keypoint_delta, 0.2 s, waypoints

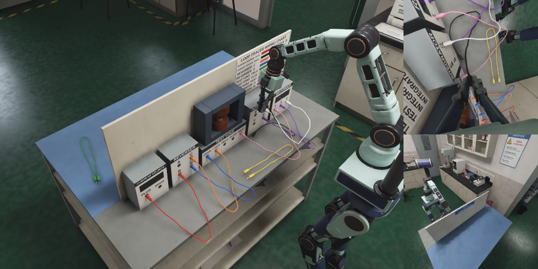R 285 1046 1245, -16 98 -12, 63 1 -78, 11. Base. Camera 2096, 0 70 71, 100 0 0

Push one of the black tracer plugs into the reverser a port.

R502440506491496487481496493 B500500500
